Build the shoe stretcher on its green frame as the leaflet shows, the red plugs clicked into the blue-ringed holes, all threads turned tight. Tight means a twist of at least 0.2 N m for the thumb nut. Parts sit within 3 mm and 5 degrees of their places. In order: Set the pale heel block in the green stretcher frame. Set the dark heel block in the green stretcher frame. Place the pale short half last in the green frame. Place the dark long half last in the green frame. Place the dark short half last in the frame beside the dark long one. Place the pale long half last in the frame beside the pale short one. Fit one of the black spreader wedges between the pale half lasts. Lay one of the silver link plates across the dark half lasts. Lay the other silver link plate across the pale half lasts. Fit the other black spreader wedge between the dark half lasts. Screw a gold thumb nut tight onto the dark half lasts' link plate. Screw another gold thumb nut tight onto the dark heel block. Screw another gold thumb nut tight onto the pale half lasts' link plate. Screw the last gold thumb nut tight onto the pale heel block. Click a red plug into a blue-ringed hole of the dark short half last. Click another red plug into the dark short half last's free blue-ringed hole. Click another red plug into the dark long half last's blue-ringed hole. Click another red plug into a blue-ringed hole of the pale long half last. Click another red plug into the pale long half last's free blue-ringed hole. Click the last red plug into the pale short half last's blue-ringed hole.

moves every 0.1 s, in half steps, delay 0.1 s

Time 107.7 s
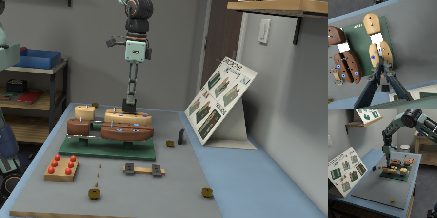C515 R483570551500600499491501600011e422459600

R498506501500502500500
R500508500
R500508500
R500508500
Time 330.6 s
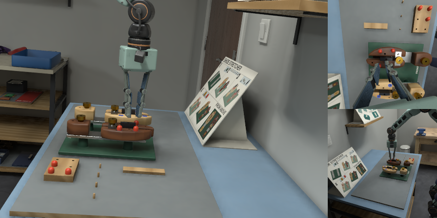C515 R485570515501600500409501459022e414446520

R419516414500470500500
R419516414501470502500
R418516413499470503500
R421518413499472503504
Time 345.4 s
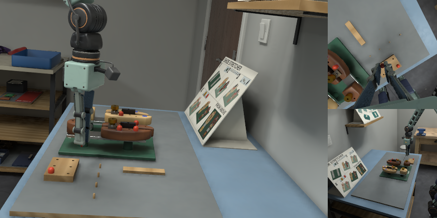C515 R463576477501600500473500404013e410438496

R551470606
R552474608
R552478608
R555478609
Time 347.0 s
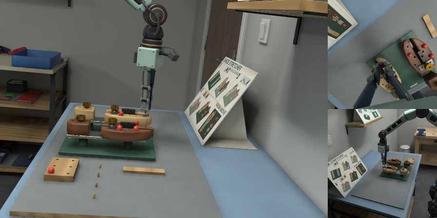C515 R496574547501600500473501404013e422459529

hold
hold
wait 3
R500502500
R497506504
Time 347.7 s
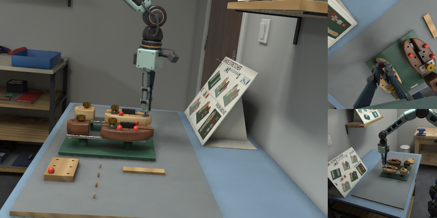C515 R496574547501600500473501404013e422459529

R497508504
R498508501
R500508500
R500510500
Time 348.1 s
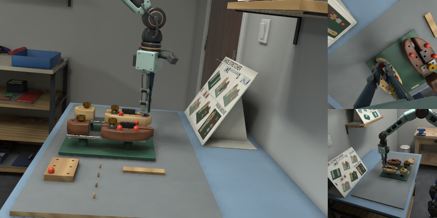C515 R496576547501600500473501404013e423460530

R500510500
R500510500
R499508498
hold
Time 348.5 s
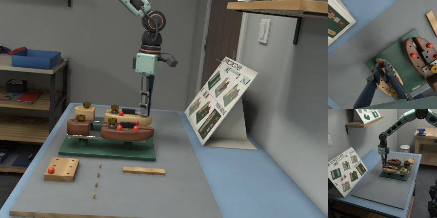C515 R496578547501600500473501404013e423461530

hold
R500508500
R500512500
R500516500
R500520500
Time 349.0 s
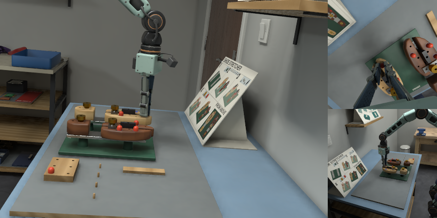C515 R496578547501600501473501404013e423461530

R500522500
hold
R499514498
R499506498
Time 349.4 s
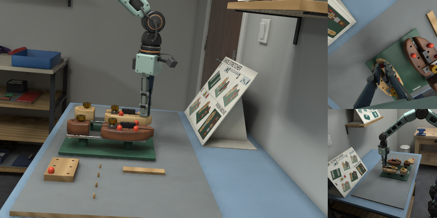C515 R496578548501600501473501404013e423461530

R499502498
R499498498
hold
hold
R499500498500500500510
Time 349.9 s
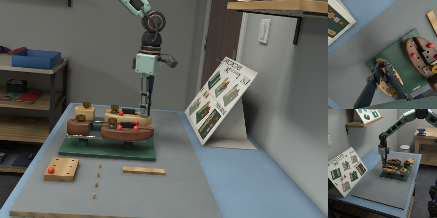C515 R496578548501600501473501404013e423461530

R499500498500500500506
R500500500
hold
hold
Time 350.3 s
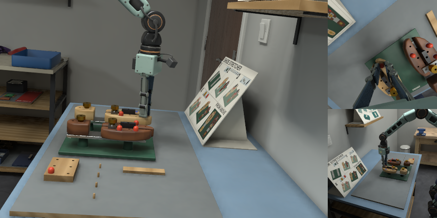C515 R496578547501600501473501404019e423461529

hold
hold
hold
R500486500
R497470495
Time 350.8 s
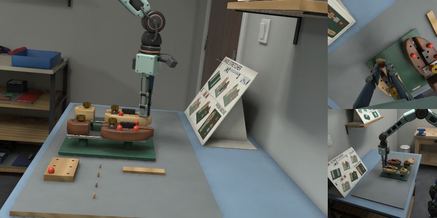C515 R496577547501600501473501404019e423460529

R480460468500502500500
R462462434500504500503
R446474409500506500500
R439486397499506503504
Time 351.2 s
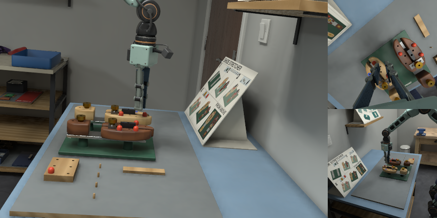C515 R489570535502600501471501404022e417450523

R435494394499506503500
R438500395499506503500
R435502394499506503500
R435504394500506500500
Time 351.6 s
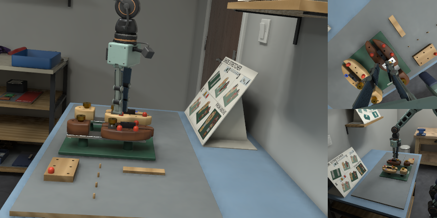C515 R475569512501600501467501406024e410440512

R435506394500506500500
R438506395499506503503
R439510397499506503500
R438514395498506501504
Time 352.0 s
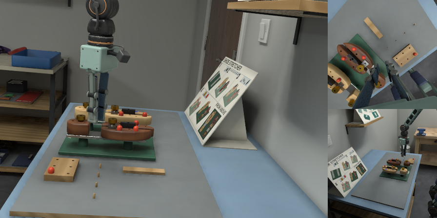C515 R462571488501600501462501407027e405435501

R436520396498506501500
R439526401499506503500
R449534414
R458540432500504500500
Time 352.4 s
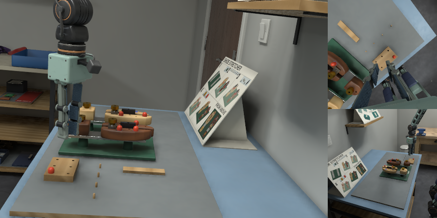C515 R450577467501600501459501409028e405435489

R472542454
R483540473498502501500
R493534488
R498524496
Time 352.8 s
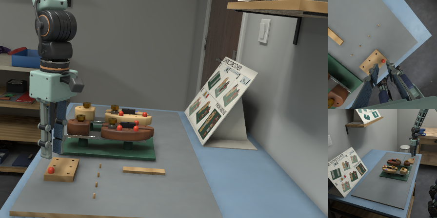C515 R445585459500600501457501410028e409439483

R499512498
R500506500
hold
hold
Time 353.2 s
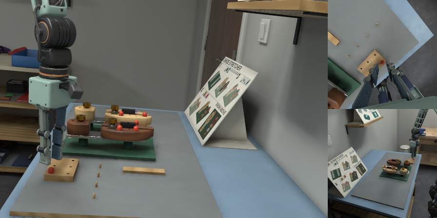C515 R445587459501600500457501410028e411440482

hold
R500500500
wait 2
R501514497
R501526497499500498497
R501530497
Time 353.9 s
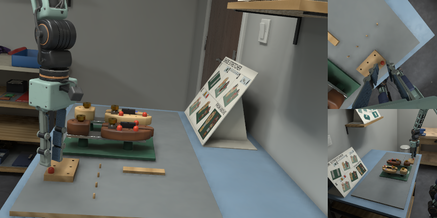C515 R446590459501600500457500410027e412442481

R499524498
R500514500
R500508500
hold
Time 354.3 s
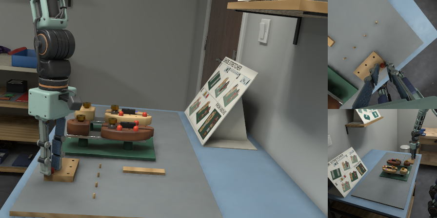C515 R446594459501600500457500410025e415444479

hold
R500500500500500500475
hold
hold
hold
